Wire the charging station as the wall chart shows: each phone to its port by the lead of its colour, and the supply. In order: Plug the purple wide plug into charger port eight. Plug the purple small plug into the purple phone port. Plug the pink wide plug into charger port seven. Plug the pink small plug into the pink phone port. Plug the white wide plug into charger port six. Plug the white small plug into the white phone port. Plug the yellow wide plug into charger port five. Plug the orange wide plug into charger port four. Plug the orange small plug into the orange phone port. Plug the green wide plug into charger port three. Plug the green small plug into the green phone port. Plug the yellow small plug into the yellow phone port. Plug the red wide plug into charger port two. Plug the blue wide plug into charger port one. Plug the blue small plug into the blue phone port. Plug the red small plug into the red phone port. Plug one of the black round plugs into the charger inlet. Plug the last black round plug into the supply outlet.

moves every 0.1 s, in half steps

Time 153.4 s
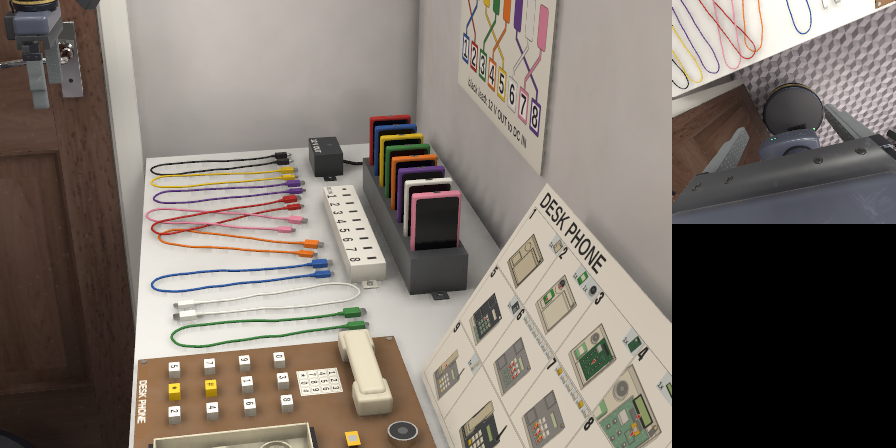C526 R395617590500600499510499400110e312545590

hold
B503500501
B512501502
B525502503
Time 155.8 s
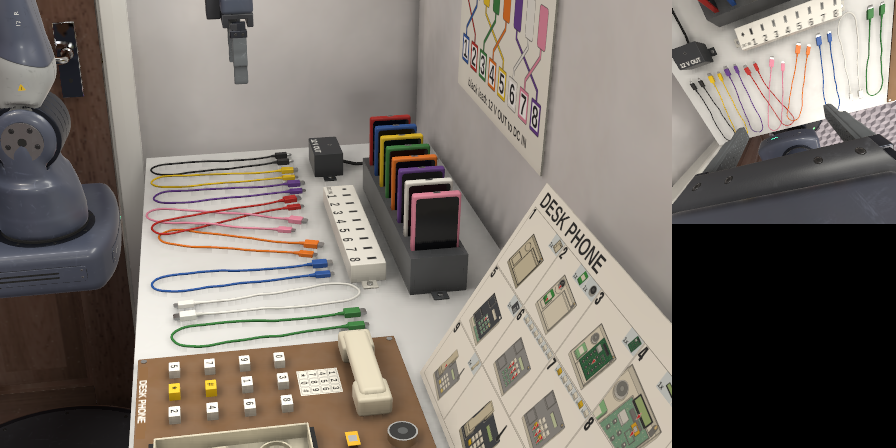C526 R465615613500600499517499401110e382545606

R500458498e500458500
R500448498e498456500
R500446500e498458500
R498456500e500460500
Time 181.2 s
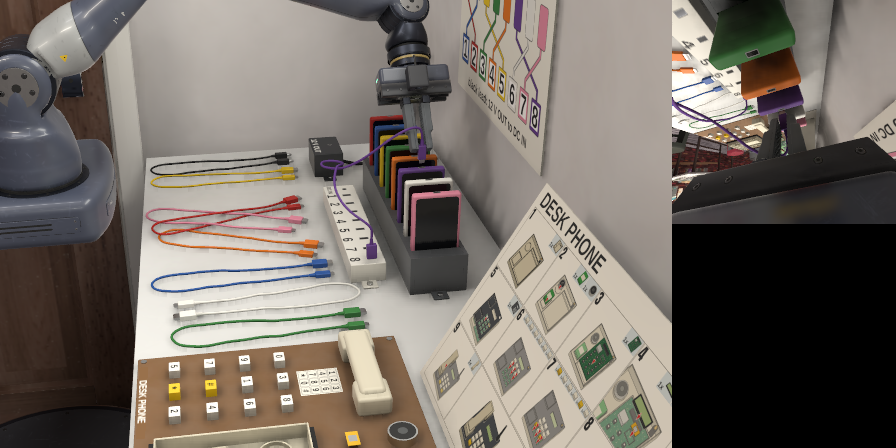C526 R537641592510578439599500516011e454561617

R498508498
R498510500
R498510500
R498514500
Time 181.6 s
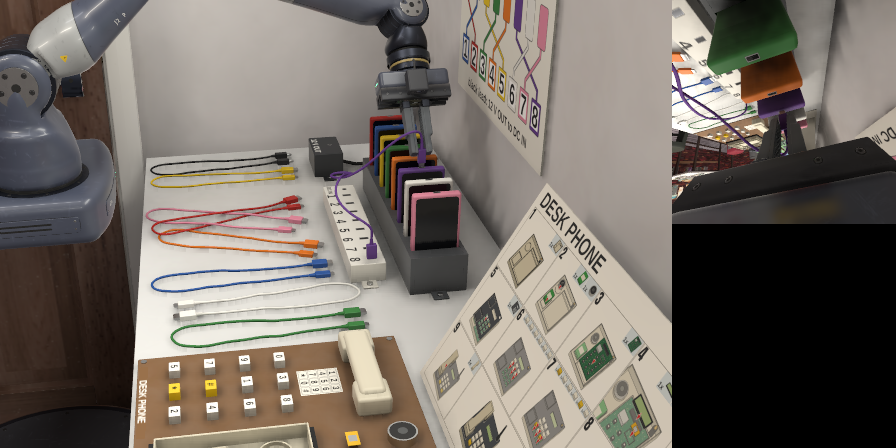C526 R537643592511577437599500516011e455562618

R498518500
R498524498
R498528498
R500500500502500500500
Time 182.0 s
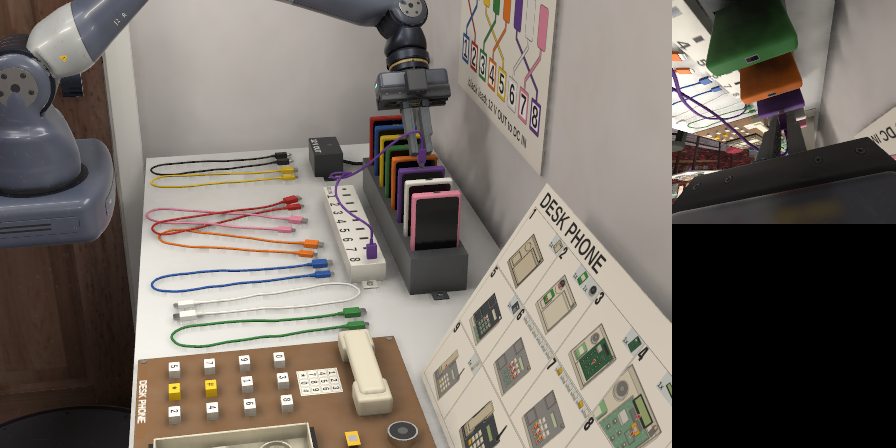C526 R537643592511576436599499516011e455562618

R500500498504500502500
hold
hold
hold
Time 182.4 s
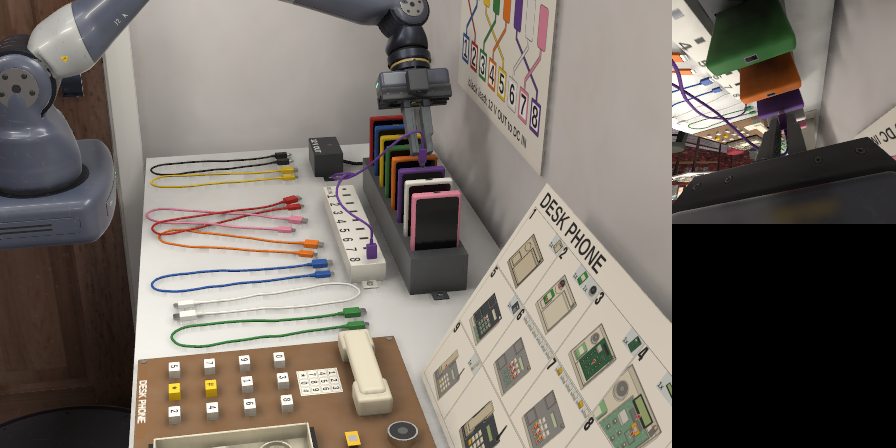C526 R537643592511577438599500516011e455562617

hold
hold
R498496498
R498492498
hold
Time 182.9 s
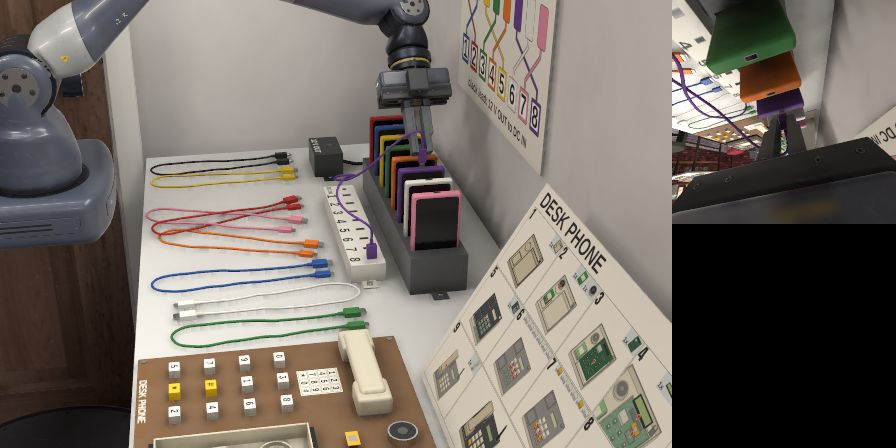C526 R537642592510578438599500516011e455561617

hold
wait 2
R498496500
R496494500502500500500
R494496500
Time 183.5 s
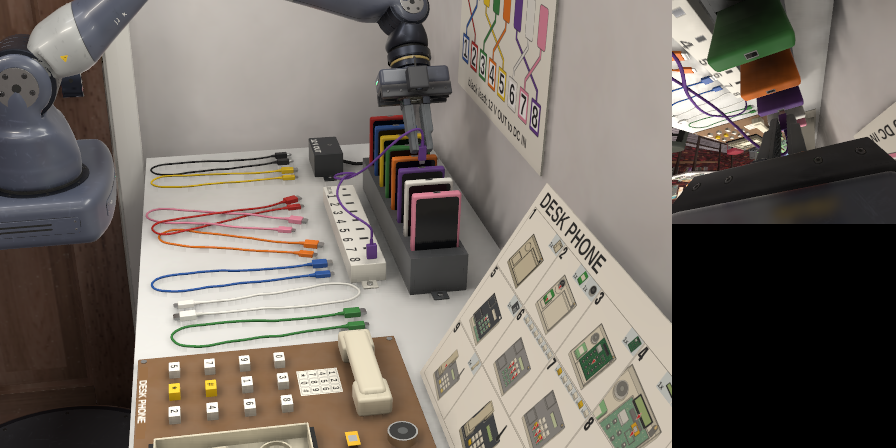C526 R537642592510578438599500516011e454561617

R496502500
R498508500
R498510498
R498510498
